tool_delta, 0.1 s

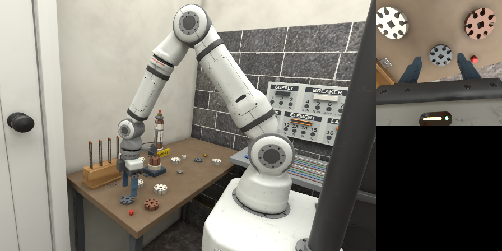R -181 402 653, -1 100 -2, 62 -1 -79, 68. Base. Camera 450, 2 23 97, 100 -9 0

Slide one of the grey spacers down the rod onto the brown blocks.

R491502503500502498500 B500500500
